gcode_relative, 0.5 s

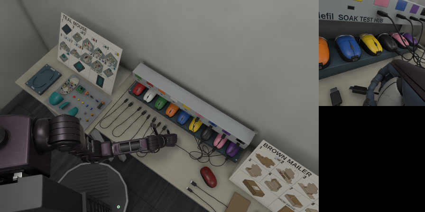R 172 -545 30, 43 -3 -90, -14 -99 -3, 0, tips 15 32 91, 16 44 92, 6 37 57, -8 35 51, -18 34 46. Base. Camera -248 -398 1293, 43 -9 -90, -16 -99 2

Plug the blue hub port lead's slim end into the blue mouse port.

G91 G1 X2.8 Y-8.8 Z3.1 A1.5 B-0.2 C-28.7 S0.0
M100 (thumb) 0.4 2.0 -1.5
M100 (middle) 0.0 0.0 -2.1
M100 (ring) 0.1 1.0 -1.9
